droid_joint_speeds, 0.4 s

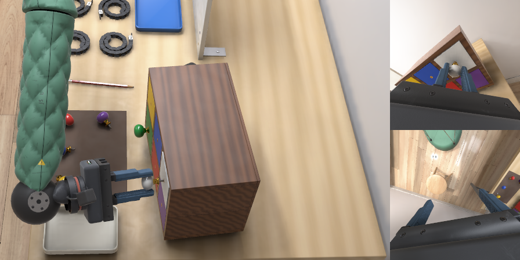R joints 107 27 -85 122 -71 93 -84, 541 47 399, 0 0 -100, 0 100 0, 110. L joints 97 31 -130 76 32 -102 -104, 986 458 167, 34 93 -10, 57 -29 -77, 28. Torso joints 677. Camera 1498 41 1222, -42 43 -80, 61 79 10

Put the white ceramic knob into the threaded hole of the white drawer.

[-0.01, 0.00, -0.01, 0.01, -0.01, -0.01, 0.00, 0.00, -0.08, 0.09, 0.04, 0.11, -0.47, 0.02, -1.04, 0.80, 0.009]
